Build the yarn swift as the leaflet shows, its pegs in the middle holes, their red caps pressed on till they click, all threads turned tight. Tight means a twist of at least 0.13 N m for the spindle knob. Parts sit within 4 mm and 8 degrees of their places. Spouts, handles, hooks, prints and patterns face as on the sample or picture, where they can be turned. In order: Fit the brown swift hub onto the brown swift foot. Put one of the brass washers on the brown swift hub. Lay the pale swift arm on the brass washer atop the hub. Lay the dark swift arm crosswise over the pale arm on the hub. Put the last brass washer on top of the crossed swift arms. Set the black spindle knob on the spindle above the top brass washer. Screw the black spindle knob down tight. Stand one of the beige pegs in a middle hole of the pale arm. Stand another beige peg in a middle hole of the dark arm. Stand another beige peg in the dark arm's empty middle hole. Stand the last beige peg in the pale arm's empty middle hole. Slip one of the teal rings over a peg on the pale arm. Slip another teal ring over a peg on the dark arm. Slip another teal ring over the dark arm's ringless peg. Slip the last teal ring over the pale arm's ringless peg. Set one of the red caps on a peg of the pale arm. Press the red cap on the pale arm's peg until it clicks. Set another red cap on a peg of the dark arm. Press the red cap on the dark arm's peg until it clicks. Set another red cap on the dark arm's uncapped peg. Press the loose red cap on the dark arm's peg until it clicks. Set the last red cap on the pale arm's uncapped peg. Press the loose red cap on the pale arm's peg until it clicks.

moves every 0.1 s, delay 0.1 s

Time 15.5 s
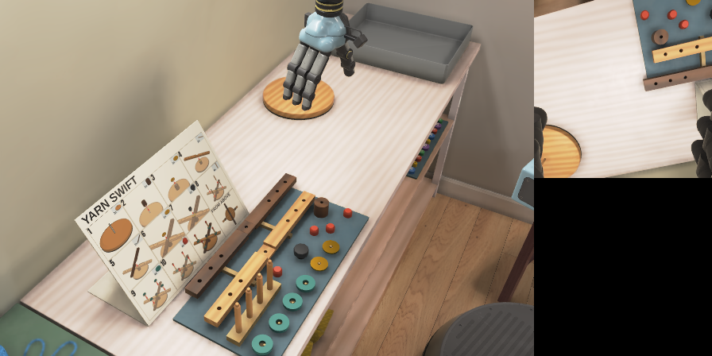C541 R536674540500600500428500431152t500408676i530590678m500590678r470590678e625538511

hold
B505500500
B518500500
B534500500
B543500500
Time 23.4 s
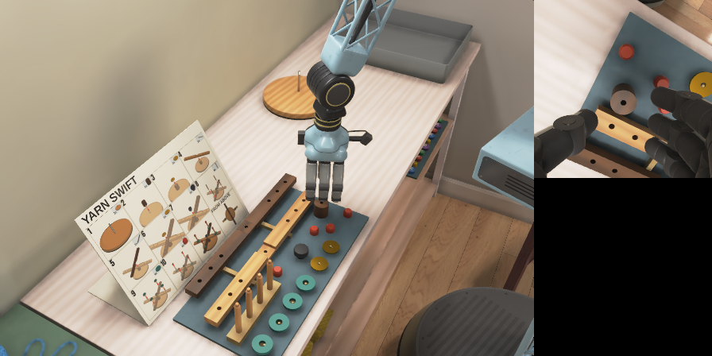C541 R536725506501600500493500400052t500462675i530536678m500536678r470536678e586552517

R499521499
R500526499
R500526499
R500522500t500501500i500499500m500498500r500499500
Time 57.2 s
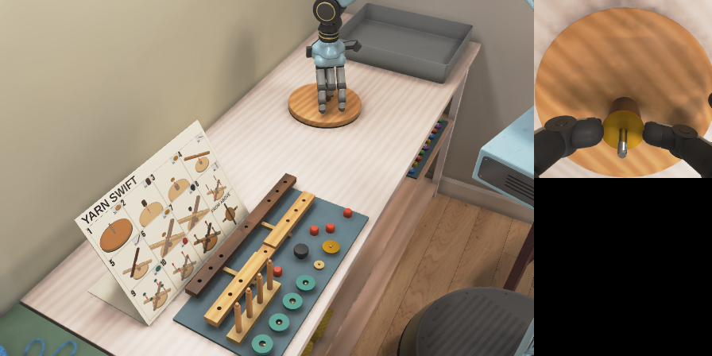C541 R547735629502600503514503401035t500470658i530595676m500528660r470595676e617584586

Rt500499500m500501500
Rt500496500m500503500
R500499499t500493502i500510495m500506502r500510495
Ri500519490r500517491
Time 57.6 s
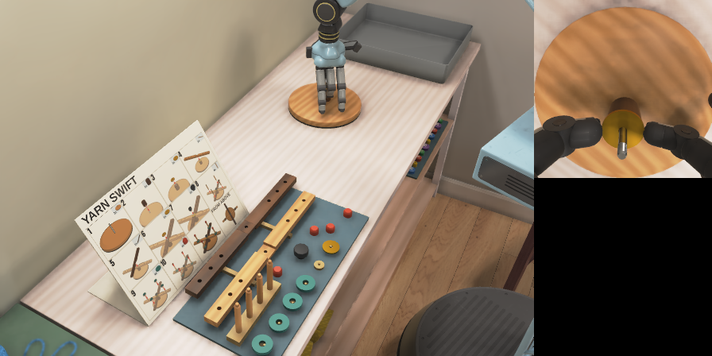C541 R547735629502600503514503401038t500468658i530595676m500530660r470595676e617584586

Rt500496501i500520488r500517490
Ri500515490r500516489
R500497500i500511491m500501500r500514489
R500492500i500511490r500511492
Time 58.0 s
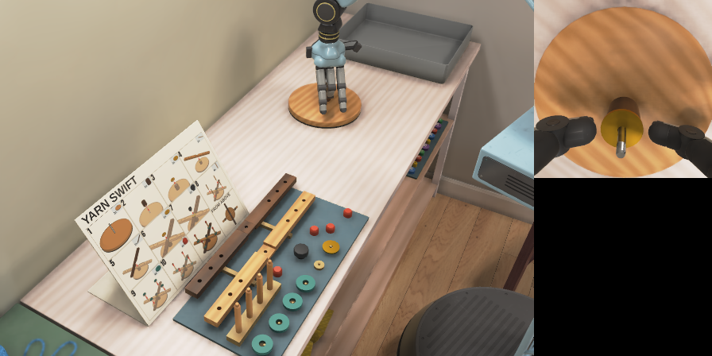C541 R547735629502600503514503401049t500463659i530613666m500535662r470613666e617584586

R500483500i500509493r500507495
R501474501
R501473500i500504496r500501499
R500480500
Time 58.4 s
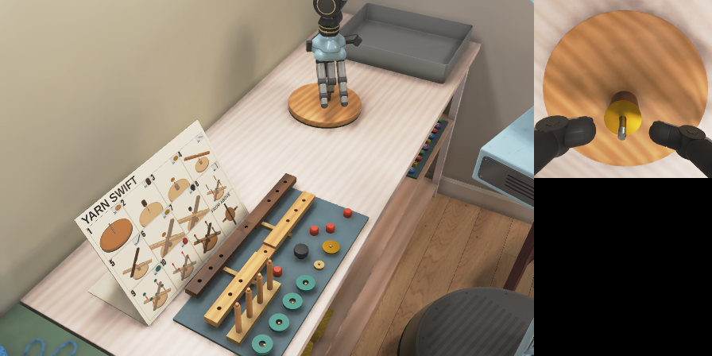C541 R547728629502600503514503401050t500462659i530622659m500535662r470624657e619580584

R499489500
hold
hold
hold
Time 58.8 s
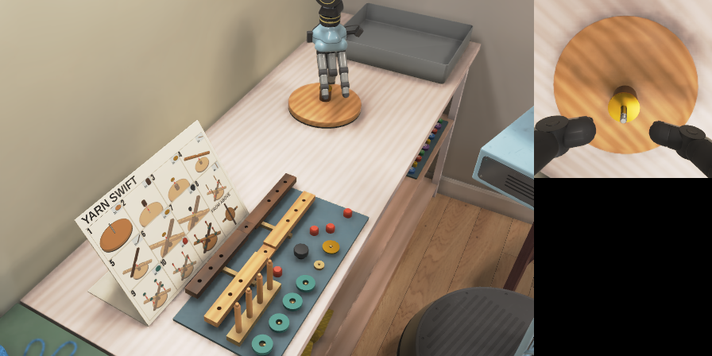C541 R547723629502600503514503401050t500462659i530625657m500535662r470625657e620576583

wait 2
Rt500498502i500498501m500502502r500498501
Rt500487511i500491508m500514511r500490508
Rt500469518i500479515m500534517r500479515
Rt500456515i500472517m500544514r500472517
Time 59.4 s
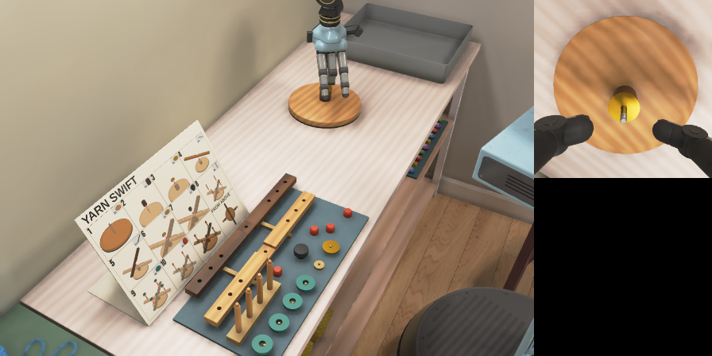C541 R547723629502600503514503401065t500456666i530620661m500544669r470619661e620576583

Rt500458506i500474514m500539505r500475514
Rt500473500m500522500
Rt500487498m500510499
Rt500495499
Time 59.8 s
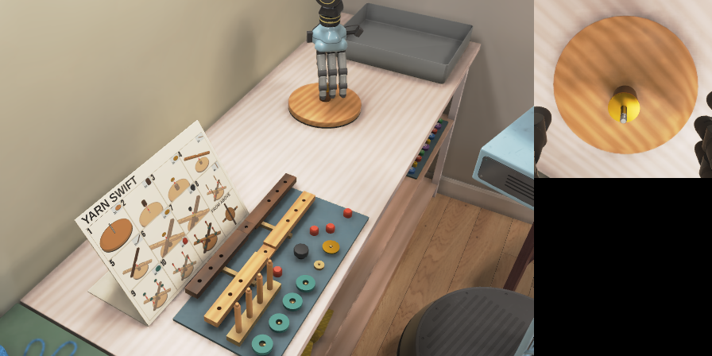C541 R547723629502600503514503401152t500410676i530592677m500589678r470592677e620576583

Ri500499501
R500496499t500503500i500495501m500496500r500495501
R500490499t500507500i500492500m500492500r500492500
R499482493t500510500i500489500m500490500r500490500
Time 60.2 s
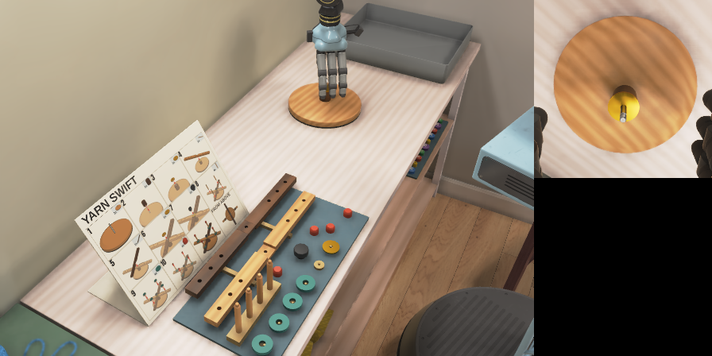C541 R547722629502600503514503401152t500410676i530588678m500588678r470588678e620576583

R496475484t500510500i500489500m500490500r500490500
R492477470500503500500t500509500i500490500m500490500r500490500
R488488457500508500500t500508500i500490500m500489500r500490500
R486499451500513500500t500507500i500489500m500489500r500489500
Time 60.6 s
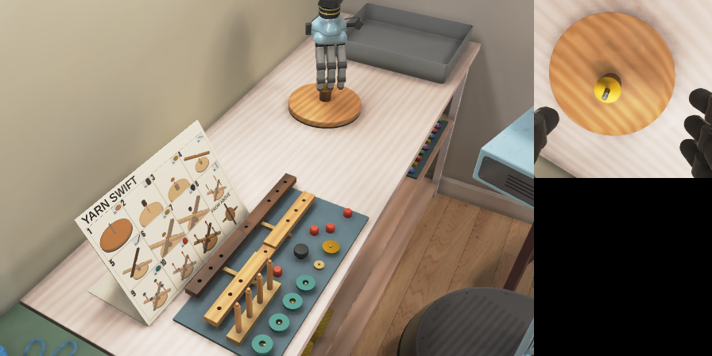C541 R545713620501600504510503401130t500421677i530574678m500575679r470575678e621569577

R487503454499516500500t500506500i500489500m500489500r500489500
R489503459499518500500t500507499i500489500m500489500r500489500
R490503462499519500500t500507499i500489500m500489500r500489500
R489503462499519500500t500508499i500488500m500489500r500489500
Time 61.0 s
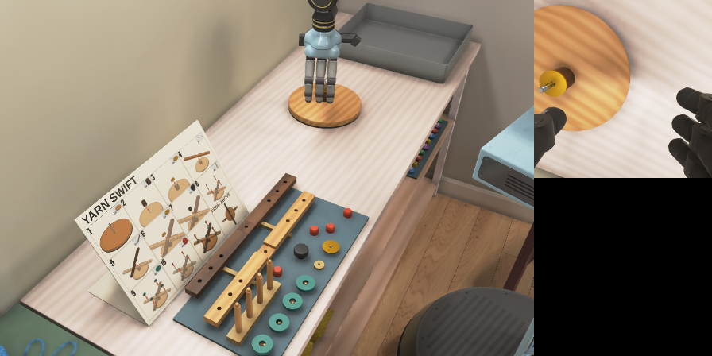C541 R540714601502600503486503401109t500429676i530561678m500561678r470562678e613562567

R490503463499519500500t500509500i500488500m500489500r500489500
R490503463499519500500t500510500i500488500m500489500r500488500
R490503464499519500500t500510500i500489500m500489500r500488500
R489503463500519500500t500511500i500489500m500488500r500488500
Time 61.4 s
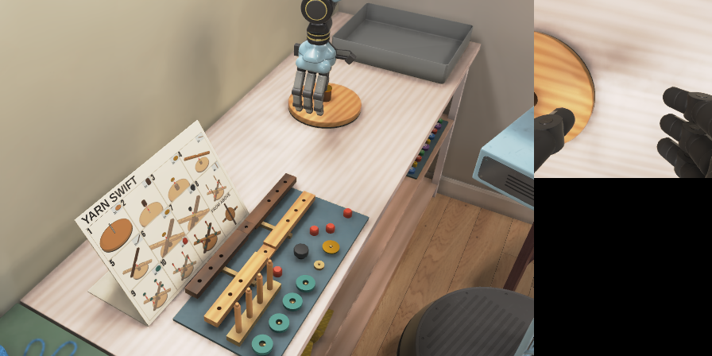C541 R535715585502600501458502409086t500439676i530547678m500548678r470549678e606559558

R490503463500518500500t500510500i500488500m500488500r500488500
R490502463499518500500t500510500i500488500m500488500r500488500
R490502464499519500500t500510500i500495500m500494500r500495500
R490503464500519500500t500511500i500495500m500495500r500495500
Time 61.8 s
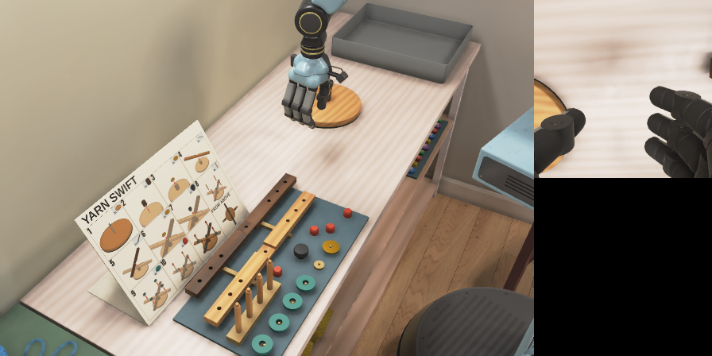C541 R531716569502600501434502425062t500450676i530534678m500535679r470535678e599557548

R490504462500519500500t500512500r500497500
R490503463500519501500t500512500
R490503464500519501500t500502499i500498499m500498499r500498499
R490502464500519500500t500504499i500497499m500497499r500497499
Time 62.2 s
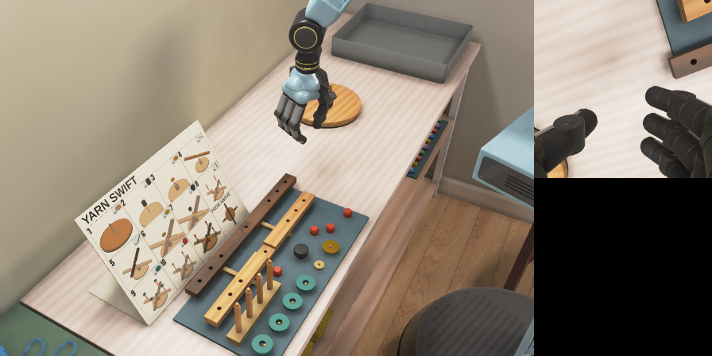C541 R527718553501600500415502447046t500462676i530531678m500531679r470531678e592555536

R490503463500519500500t500503500i500501500m500499500r500499500
R490503463500518500500t500501500i500501500
R491503463500518500500t500503500i500499500m500499500r500499500
R490503463500519501500t500502500i500501500m500501500r500501500
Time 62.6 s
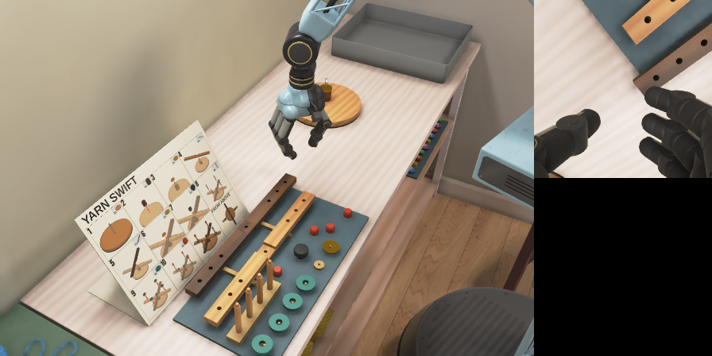C541 R522719537501600500404502472043t500464676i530530678m500530678r470530678e586555524

R490503463500519501500i500499500m500499500r500499500
R490502464500519500500t500505499i500498500m500498500r500498500
R490503464500519500500t500502500i500501500m500501500r500501500
R490503463500519500500t500501500
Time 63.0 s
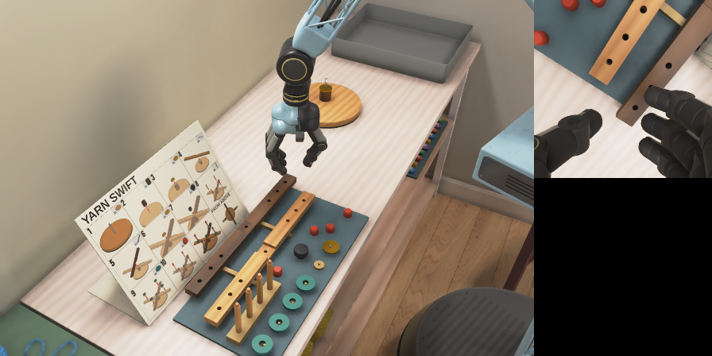C541 R518720522501600500400501501039t500467675i530529678m500529678r470529678e581555511

R490503463500519501500
R490503463500519501500
R490503462500518500500
R489503459500517500500
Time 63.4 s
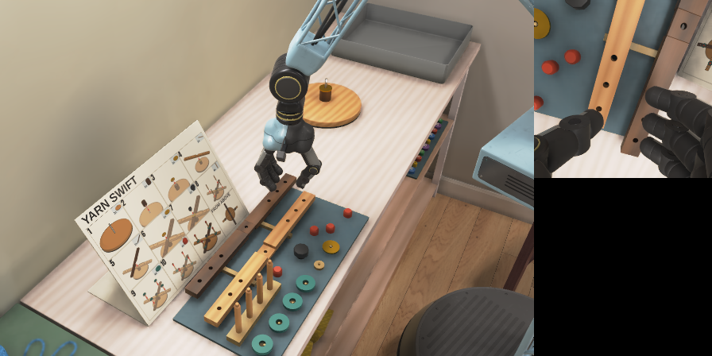C541 R514722506500600500404500529040t500467675i530531678m500531678r470531678e578556497

R487504454500516500500
R487508453500512500500
R489516459500507500500
R492519472500503501500
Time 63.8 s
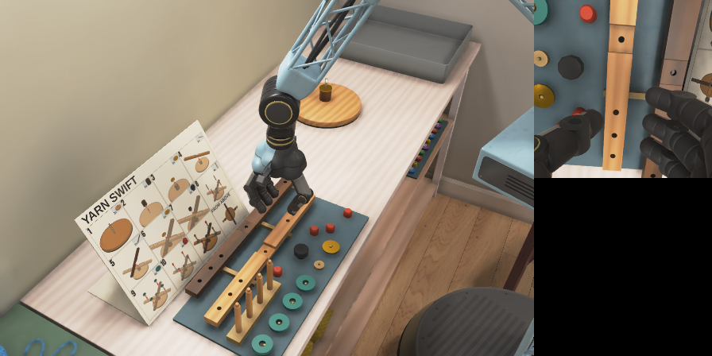C541 R509725486501600500413500549040t500467675i530531678m500531678r470531678e574559482

R497518487
R500512497
hold
hold
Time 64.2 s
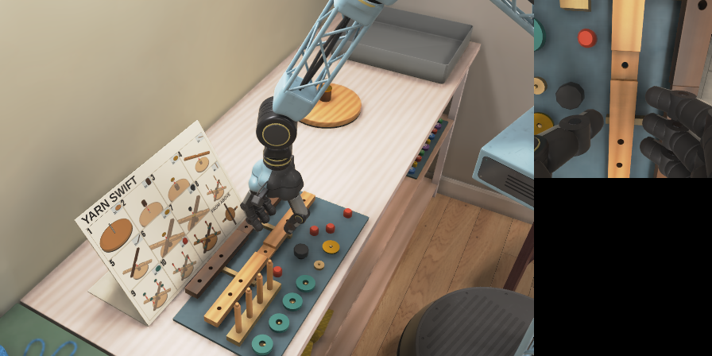C541 R507731481500600501413500550040t500467675i530531678m500531678r470531678e570565477

R500499500500500500500
hold
hold
R500505500
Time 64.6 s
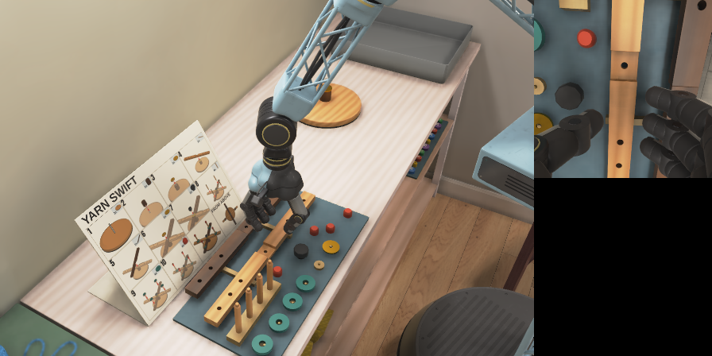C541 R507731481500600501413500550040t500467675i530531678m500531678r470531678e570565477

R501511500
R501518500
R501521500t500501500i500499500m500498500r500498500
R501519500t500504500i500495500m500495500r500495500
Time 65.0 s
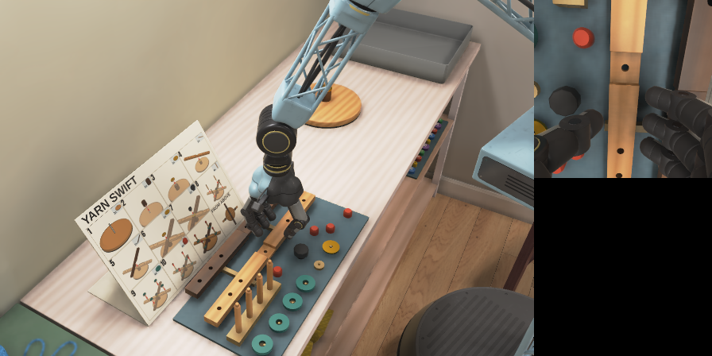C541 R507737481500600501413500550040t500467675i530531678m500531678r470531678e568568477

R501514500t500508500i500492500m500491500r500492500
R501507500t500509500i500491500m500495500r500495500
Rt500504500i500496500m500495500r500495500
Rt500503499i500499499m500497499r500498499
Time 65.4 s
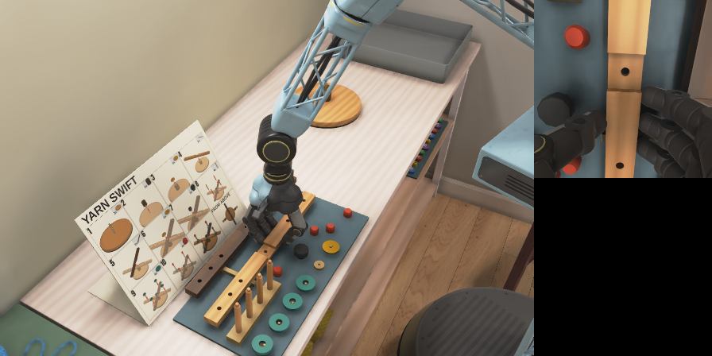C541 R507742481500600501413500550030t500472676i530525678m500525679r470526678e565572477

Rt500512496i500494498m500492498r500493498
Rt500521492i500489497m500488496r500489497
Rt500523490i500488496m500487495r500488496
Rt500523490i500487496m500486495r500487496
Rt500523491
R500500500
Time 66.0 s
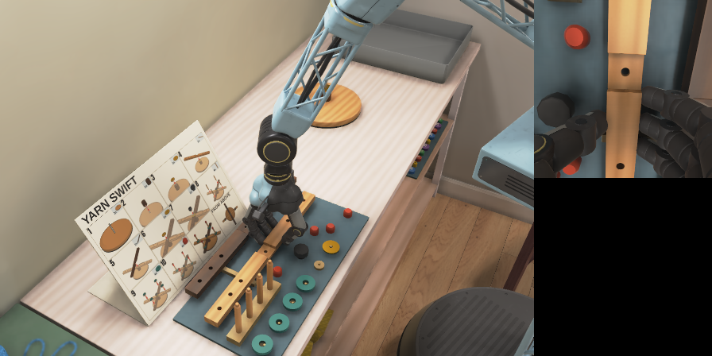C541 R507742481500600501413500550028t500474675i530524678m500524678r470525678e565572477

R500494500
R501486501
R502472507e514481501
R505463515
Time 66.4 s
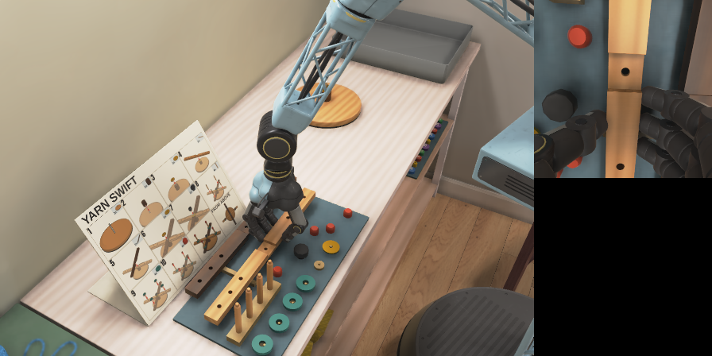C541 R508738481500600501413500550027t500474675i530525678m500524678r470524678e566570477

R509467530
R514478544
R515487552
R516490553
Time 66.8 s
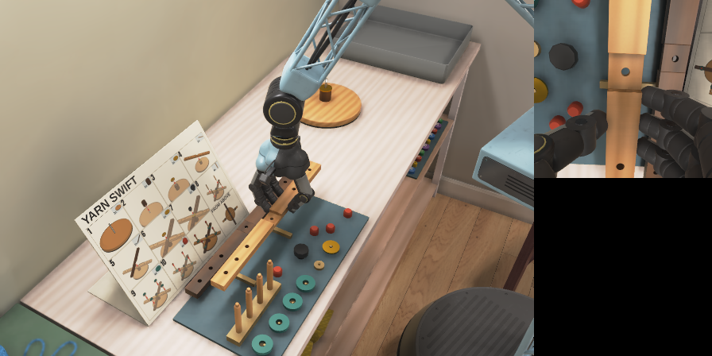C541 R512726496500600501413500550027t500474675i530525678m500524678r470524678e573560483

R516492553500501500500
R516493553
R516493553500501499500
R517492553
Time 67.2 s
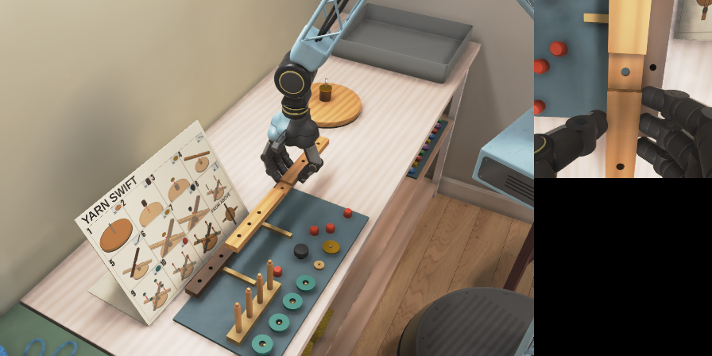C541 R518723518500600501414500551027t500474675i530525678m500524678r470525678e577556498

R517492554500501500500
R516493554
R516493553500501500500
R516493553
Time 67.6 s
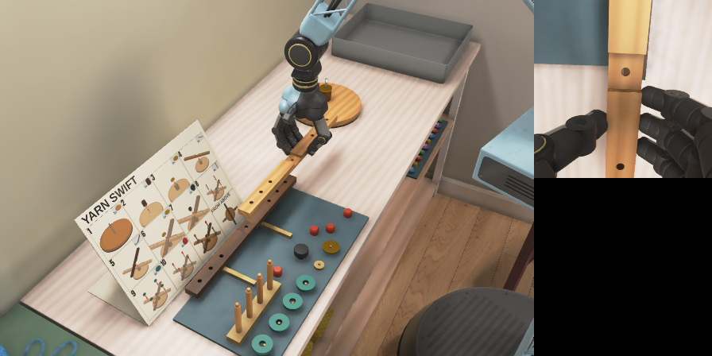C541 R525720542500600501414500552027t500474675i530525678m500524678r470525678e582554512

R517492553500501500500
R517492553500502500500
R516493554
R516493553
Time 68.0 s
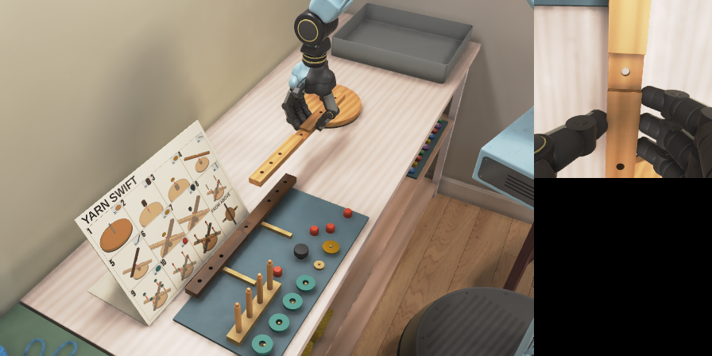C541 R532717564501600500416500554027t500474675i530525678m500524678r470524678e588554525

R516493554
R517492553500501500500
R516492553
R516493553500501500500
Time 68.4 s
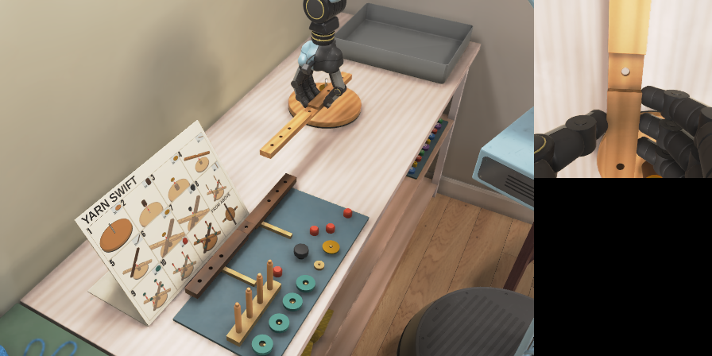C541 R539714587501600500416501554027t500474675i530525678m500524678r470524678e593555537

R516493554
R517493553500501501500
R517493553
R516492553501501500500e508511523
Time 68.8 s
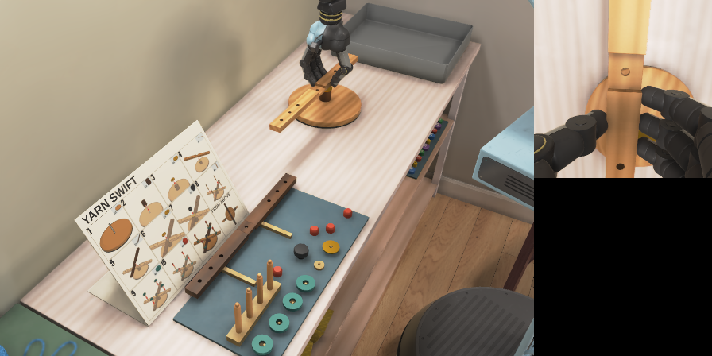C541 R546711610501600500417501555027t500474675i530525678m500524678r470524678e599558549

R516492553501501500500e507512522
R515494551
R514502545
R511510535
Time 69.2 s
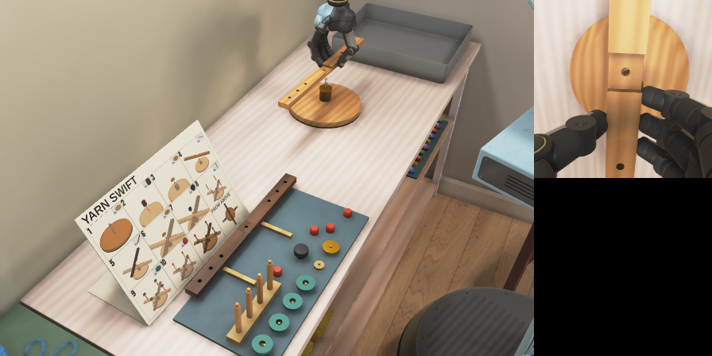C541 R552708633501600501417500556027t500474675i530525678m500524678r470524678e602563559

R506515520
R503514508
R500508501
hold
